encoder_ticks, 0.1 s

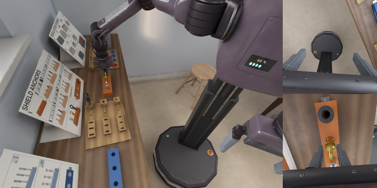R joints 92 127 -129 73 -54 9 6, 4 -692 98, 0 0 -100, -55 84 0, 30. L joints 152 -1 -131 115 -27 42 -154, 375 -20 385, 0 0 -100, 0 -100 0, 110. Torso joints 824. Base. Camera 593 -226 730, -63 -22 -75, -39 92 5
3100,3498,586,2878,1433,2145,2112,30,3782,2038,553,3354,1739,2529,300,110,824,0,0,2048

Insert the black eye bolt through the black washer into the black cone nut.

3097,3500,590,2880,1431,2146,2112,30,3782,2038,553,3354,1740,2529,300,110,824,0,0,2048
